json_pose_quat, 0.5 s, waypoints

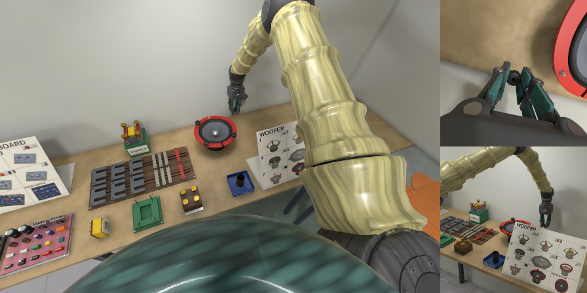R 895 -382 123, 1 0 -100, -4 100 0, 23. Base. Head -19 52. Camera 121 -25 847, 58 -20 -79, -33 -94 0
{"arm": {"position": [0.895, -0.382, 0.123], "rotation": [0.005, -0.019, 1.000, 0.000], "gripper": 0.023}, "base": [0.000, 0.000, 0.000], "head": [-0.334, 0.908]}

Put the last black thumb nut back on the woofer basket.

{"arm": {"position": [0.884, -0.355, 0.172], "rotation": [0.001, -0.291, 0.957, -0.001], "gripper": 0.017}}
